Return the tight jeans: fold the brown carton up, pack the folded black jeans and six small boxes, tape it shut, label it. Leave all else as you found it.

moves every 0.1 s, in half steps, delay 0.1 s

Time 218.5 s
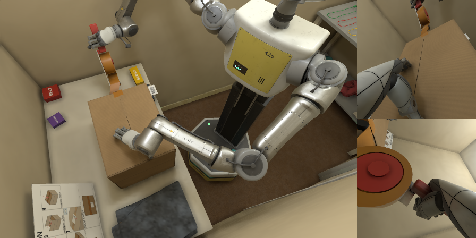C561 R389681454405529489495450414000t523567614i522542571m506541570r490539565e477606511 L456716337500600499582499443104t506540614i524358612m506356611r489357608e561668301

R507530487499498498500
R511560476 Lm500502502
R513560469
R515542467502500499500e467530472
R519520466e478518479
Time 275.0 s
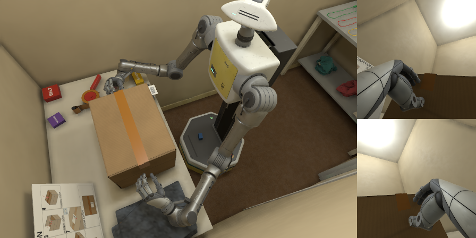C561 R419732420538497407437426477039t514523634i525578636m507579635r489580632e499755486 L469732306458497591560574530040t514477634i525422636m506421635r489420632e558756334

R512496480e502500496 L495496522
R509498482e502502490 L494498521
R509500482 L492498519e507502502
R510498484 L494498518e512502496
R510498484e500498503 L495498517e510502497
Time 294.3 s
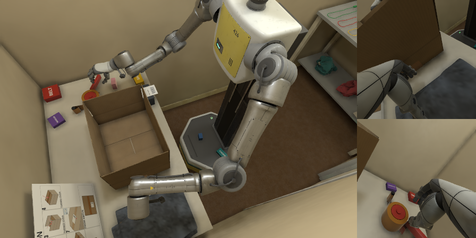C561 R386737445458591495410458488040t514522634i525578635m506579635r489580632e500713503 L465754286510597478538476411104t509510633i525387635m507387636r489387631e548685298

hold
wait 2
L501496502
hold
L503506503
L505532503500502500500
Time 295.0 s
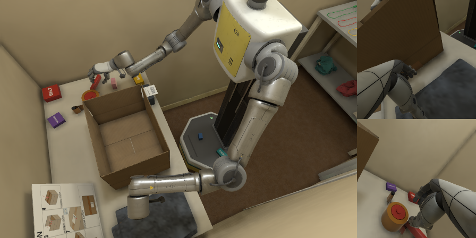C561 R386737445458591495410458488040t514522634i525578635m506579635r489580632e501712503 L465754286509597478538476411104t509510633i525387635m507387636r489387631e548685299

L508552504500504500500
L505552503
L504546502
L504542502
L504534499
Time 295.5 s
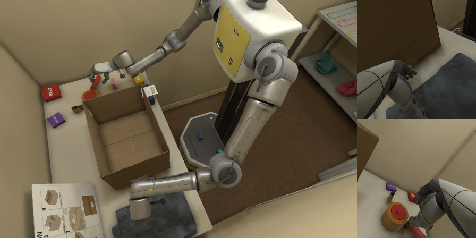C561 R386737445458591495410458488040t514522634i525578635m506579635r489580632e501712503 L465766286509597478537476410104t509510633i525387635m507387636r489387631e545688303

L505518493
L507506489
L507498487
L508490488
L506484492
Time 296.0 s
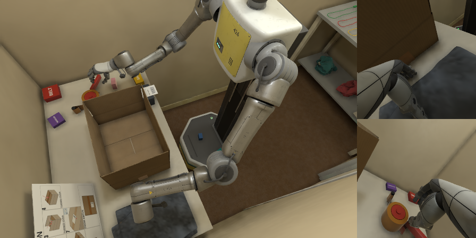C561 R386737445458591495410458488040t514522634i525578635m506579635r489580632e501712503 L467772284509597478537476410104t509510633i525387635m507387636r489387631e543688304

L505482496
L502480499
L503478497
L505474496
L505470493
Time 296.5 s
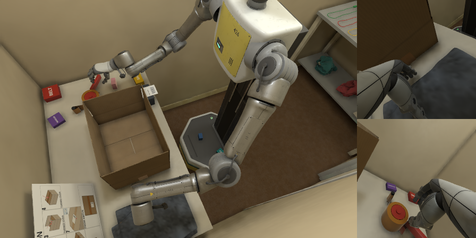C561 R386737445458591495410458488040t514522634i525578635m506579635r489580632e501712503 L467767282509597478537476410104t509510633i525387635m507387636r489387631e545687302

L507466489
L509464485
L510464484
L510470487
L505482493
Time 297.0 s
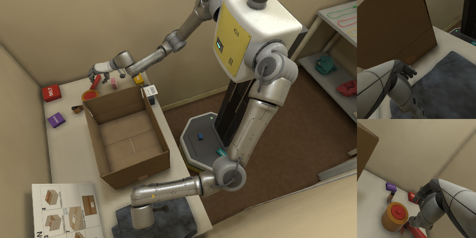C561 R386736445458591495410458488040t514522634i525578635m506579635r489580632e501712503 L469759278509597477537476410104t509510633i525387635m507387636r489387631e548684298

L503494500
hold
hold
L495510519
L489522534
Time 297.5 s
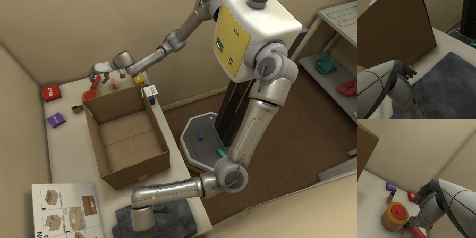C561 R386736445458591495410458488040t514522634i525578635m506579635r489580632e501712503 L469757277509597478537476410104t509510633i525387635m507387636r489387631e549684297

L487530539
L491532530
L495536519
L501538504
L505532496
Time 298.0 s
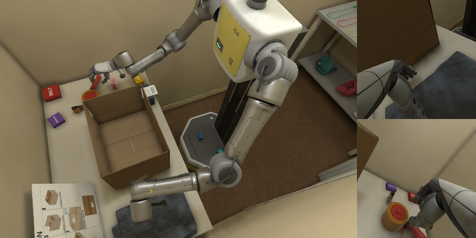C561 R386737445458591495410458488040t514522634i525578635m506579635r489580632e501712503 L466767285509597478537476410104t509510633i525387635m507387636r489387631e546687302

L506524492
L507512489
L506502488
L507496487
L507496487
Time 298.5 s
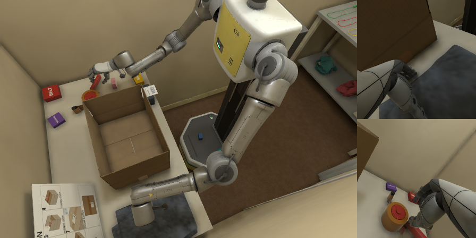C561 R386736445458591495410458488040t514522634i525578635m506579635r489580632e501712503 L467772281509597478537476410104t509510633i525387635m507387636r489387631e543688304

hold
L505498496i499503501
Lm500502500
Li499504502m500503500
Li500505502
L506496492i500506502m500503500
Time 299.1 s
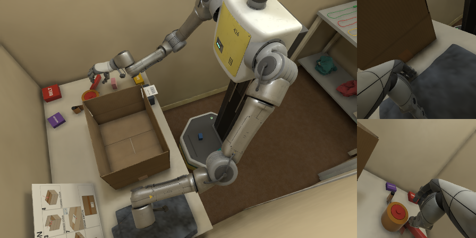C561 R386737445458591495410458488040t514522634i525578635m506579635r489580632e501712503 L468772280509597478537476410104t509510633i525385634m507386635r489387631e542687304

L508498488m500503500
L508498491i500505502
Li500505502
Lm500502501
hold
L505496496i499505502
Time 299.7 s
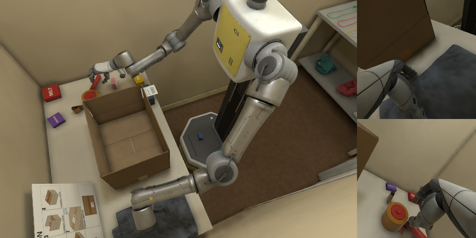C561 R386737445458591495410458488040t514522634i525578635m506579635r489580632e501712503 L468772279509597478537476410104t509510633i525387635m507387635r489387631e542687303

L506492495
L506486495i499506502
L506482492
L505480491i499506502
L507476489
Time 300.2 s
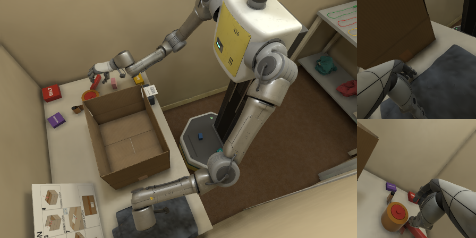C561 R386736445458591495410458488040t514522634i525578635m506579635r489580632e501712503 L469769278509597478537476410104t509510633i525387634m507387635r489387631e543686302

L507472489
L509468485i499507502
L509466480m499504500
L511466476i499508502
L511468476i499509503
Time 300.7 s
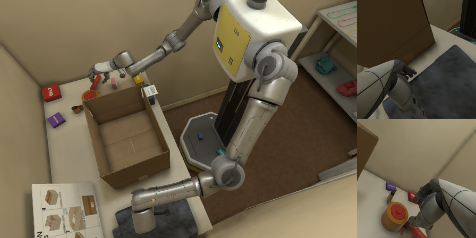C561 R386736445458591495410458488040t514522634i525578635m506579635r489580632e501712503 L470761276509597478536477410104t509510633i525385634m507385635r489387631e547684299

L513470471i498510503m499506501
L513474471
L509484480i498511503m499507501
hold
hold
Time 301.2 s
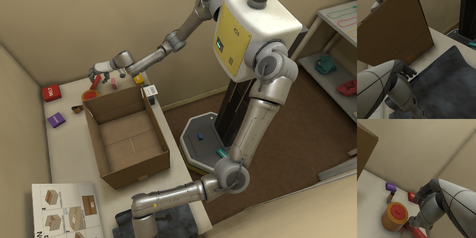C561 R386736445458591495410458488040t514522634i525578635m506579635r489580632e501712503 L472755271508597479536477410104t509510633i525387635m506387635r489387631e549681296

Li499510503m500506501
L505502493
L509492485
L513484474i498509502m499505501
L516482466
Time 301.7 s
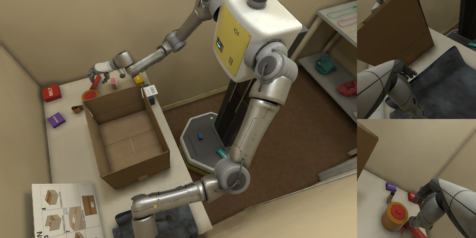C561 R386737445458591495410458488040t514522634i525578635m506579635r489580632e500712503 L472753270509597479536477410104t509510633i525389635m507389635r489387631e549681295

L517482463m499503501
L517486463i498504501m500501501
L515490467i499500500m500499500
L511484476i499497499m500496499
L507474487i499496499m500496499
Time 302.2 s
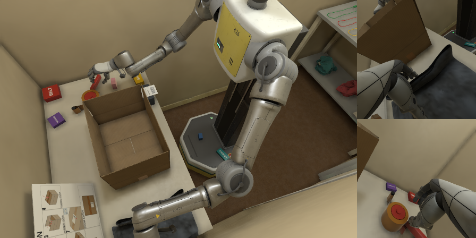C561 R386737445458591495410458488040t514522634i525578635m506579635r489580632e500712503 L476749262509597479537477410100t509510633i524396637m506391636r489387631e549677292

L505468496i500494498
L502468509i501492498
L491482533501500502500i501494498
L480500558503500500500
L474508570504500502500
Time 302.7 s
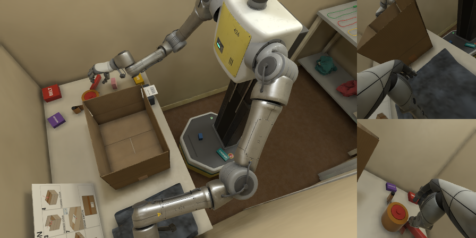C561 R387736445458591495410458488040t514522634i525578635m506579635r489580632e501712503 L474743264508597479537477410104t509510633i524391636m506388635r489387631e552676290

L475508567504500502500e490514513
L486504543
hold
L503498503
hold
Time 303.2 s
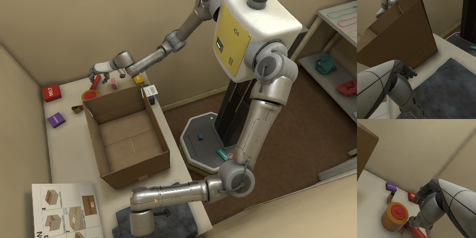C561 R386736445458591495410458488040t514522634i525578635m506579635r489580632e501712503 L470745275508598480537479410104t509510633i524392636m506388635r489387631e552679293

L501502504
L495526519
L489552534497500500500
L487566541496500498500
L486564537496500498500
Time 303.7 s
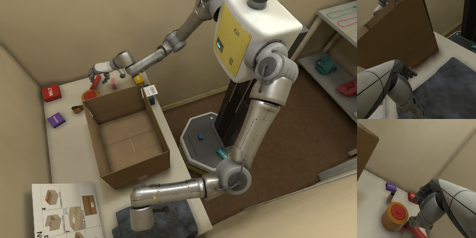C561 R386736445458591495410458488040t514522634i525578635m506579635r489580632e501712503 L468753280508598480537478410104t509510633i524392636m506388635r489387631e550682295

L493558526
L499552514
L503546503498500501500
L503538497
L505528493
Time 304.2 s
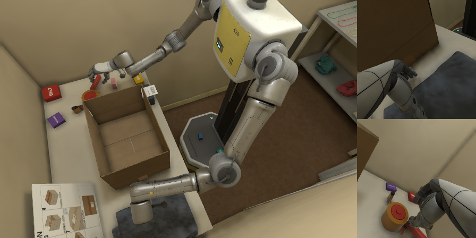C561 R386736445458591495410458488040t514522634i525578635m506579635r489580632e501712503 L467768284509597478537477410104t509510633i524392636m506388635r489387631e545687302

L507516489
L508506488
L507500487
L509498485
L509496485i501496499
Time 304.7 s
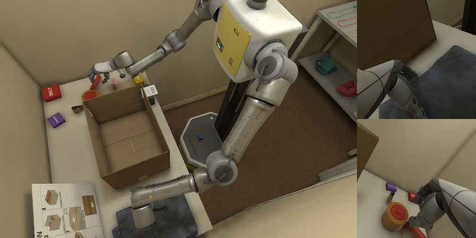C561 R386736445458591495410458488040t514522634i525578635m506579635r489580632e501712503 L468772280509597478537477410104t509510633i524390635m506388635r489387631e542687304

L509494485
L508490488
L508482491
L506474492i500504501m500503500
L506466492i499505502
